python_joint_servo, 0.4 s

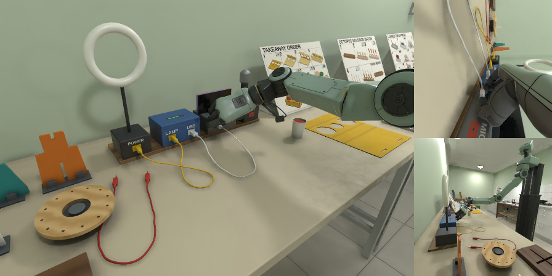R joints 9 38 50 57 -62 -134, 843 38 41, 74 7 -67, -5 100 6, 1, tips 23 41 129, 25 68 130, 8 54 76, -13 52 68. Torso joints 650. Camera 228 492 378, 74 -50 -45, -57 -82 -1
arm.servo_j([0.165, 0.665, 0.877, 0.992, -1.091, -2.338])
arm.gripper.move(0.001)
arm.move_thumb(0.023, 0.041, 0.129)
arm.move_index(0.025, 0.068, 0.130)
arm.move_middle(0.008, 0.054, 0.076)
arm.move_ring(-0.013, 0.052, 0.068)
torso.move(0.650)

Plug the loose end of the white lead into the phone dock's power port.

arm.servo_j([0.163, 0.666, 0.874, 0.991, -1.089, -2.338])
arm.gripper.move(0.000)
arm.move_thumb(0.025, 0.058, 0.121)
arm.move_index(0.028, 0.052, 0.121)
